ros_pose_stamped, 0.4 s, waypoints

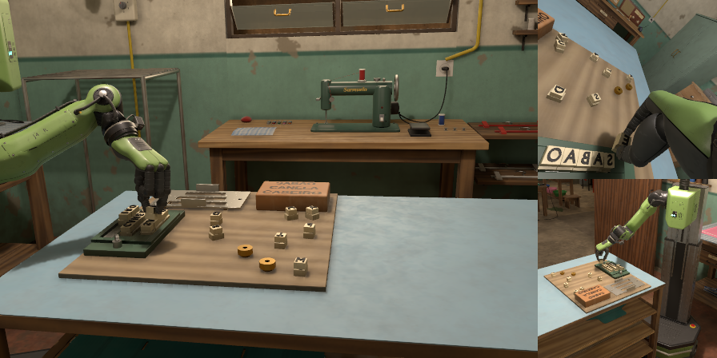R 423 -389 89, -5 -14 -99, 68 -73 7, 7, tips 15 31 124, 15 62 125, 7 43 71, -10 40 63. Base. Camera 431 -1369 407, 21 94 -27, 97 -23 -3
pose: {position: {x: 0.4231, y: -0.3887, z: 0.0887}, orientation: {x: 0.928, y: 0.366, z: -0.047, w: 0.055}}
gripper: {position: 0.0070}
thumb: {thumb_x: 0.0151, thumb_y: 0.0308, thumb_z: 0.1244}
index: {index_x: 0.0152, index_y: 0.0625, index_z: 0.1253}
middle: {middle_x: 0.0067, middle_y: 0.0432, middle_z: 0.0712}
ring: {ring_x: -0.0101, ring_y: 0.0403, ring_z: 0.0630}
base: {forward: 0.0000, left: 0.0000, turn_left: 0.000}

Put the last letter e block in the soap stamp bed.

pose: {position: {x: 0.3645, y: -0.3240, z: 0.0859}, orientation: {x: 0.856, y: 0.511, z: 0.001, w: 0.074}}
gripper: {position: 0.0000}
thumb: {thumb_x: 0.0158, thumb_y: 0.0347, thumb_z: 0.1232}
index: {index_x: 0.0161, index_y: 0.0583, index_z: 0.1242}
middle: {middle_x: 0.0066, middle_y: 0.0431, middle_z: 0.0710}
ring: {ring_x: -0.0101, ring_y: 0.0403, ring_z: 0.0629}
